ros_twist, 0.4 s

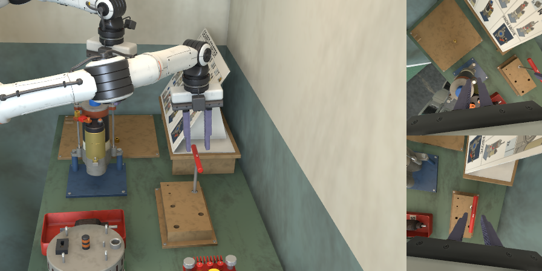R 630 -253 179, 7 -4 -100, 90 -42 8, 39. L 493 -21 247, 0 0 -100, 58 -81 0, 19. Base. Camera -68 -1226 846, 52 71 -47, 82 -56 7

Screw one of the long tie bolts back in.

right_twist: {linear: {x: 0.000, y: 0.000, z: 0.000}, angular: {x: 0.00, y: 0.00, z: 0.00}}
right_gripper: {position: 0.039}
left_twist: {linear: {x: 0.000, y: 0.000, z: 0.000}, angular: {x: 0.01, y: 0.01, z: 1.40}}
left_gripper: {position: 0.000}
cmd_vel: {linear: {x: 0.000, y: 0.000}, angular: {z: 0.000}}
